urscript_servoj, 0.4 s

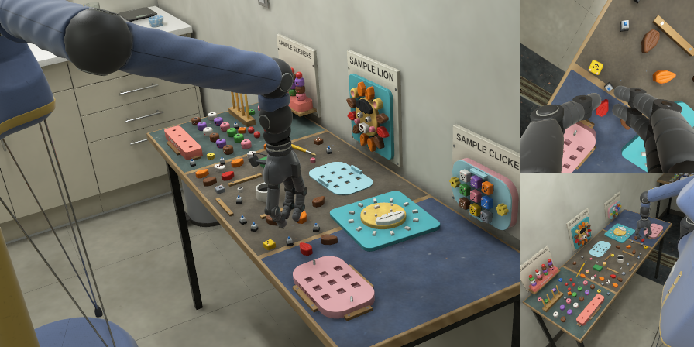R joints 79 103 -105 102 -65 -3 76, 362 -832 886, 0 0 -100, 98 21 0, 18, tips 0 -21 177, 15 19 178, -15 19 178. Torso joints 822. Base. Camera -620 -1880 1735, 59 67 -45, 71 -70 -11
servoj([1.3729, 1.7959, -1.8250, 1.7814, -1.1259, -0.0499, 1.3280])
rq_move(225)
set_thumb([0.000, -0.021, 0.177])
set_index([0.015, 0.019, 0.178])
set_middle([-0.015, 0.019, 0.178])
set_torso([0.822])
set_base([0.000, 0.000, 0.0000])

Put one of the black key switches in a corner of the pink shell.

servoj([1.3704, 1.7949, -1.8278, 1.7792, -1.1222, -0.0483, 1.3592])
rq_move(224)
set_thumb([0.000, -0.021, 0.176])
set_index([0.015, 0.020, 0.178])
set_middle([-0.015, 0.020, 0.178])
